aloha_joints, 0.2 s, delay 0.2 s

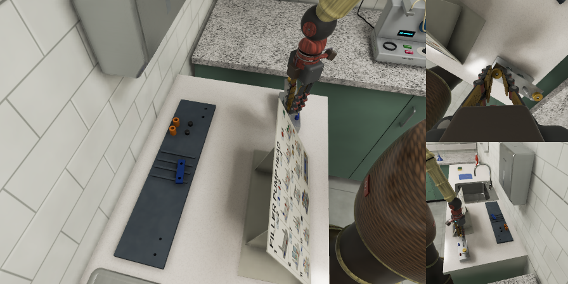R joints 25 12 42 101 1 24 -70, 453 -196 130, 0 0 -100, 70 -71 0, 24. Torso joints 434. Base. Camera 480 479 779, 21 -56 -81, -94 -33 -1
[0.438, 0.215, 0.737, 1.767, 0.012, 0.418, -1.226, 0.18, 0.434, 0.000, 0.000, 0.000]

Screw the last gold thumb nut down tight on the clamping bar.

[0.437, 0.219, 0.733, 1.765, 0.006, 0.421, -0.279, 0.14, 0.434, 0.000, 0.000, 0.000]
